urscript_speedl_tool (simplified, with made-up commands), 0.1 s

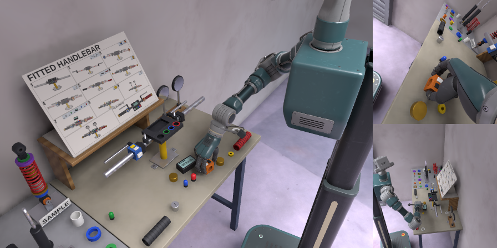R 56 897 852, 0 100 0, -71 0 -71, 43, tips 16 18 124, 24 74 125, 6 77 125, -10 40 64, -21 39 58. Base. Camera 924, -2 62 78, 100 3 0

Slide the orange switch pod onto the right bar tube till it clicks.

speedl(in_tool([-0.001, 0.000, -0.013, 0.00, 0.00, 0.00]), a=5)
rq_move(185)
set_thumb([0.000, 0.000, 0.000])
set_index([0.000, 0.000, 0.000])
set_middle([0.000, -0.017, -0.006])
set_ring([0.000, 0.000, -0.018])
set_little([0.002, 0.010, -0.015])
set_base([0.000, 0.000, 0.00])
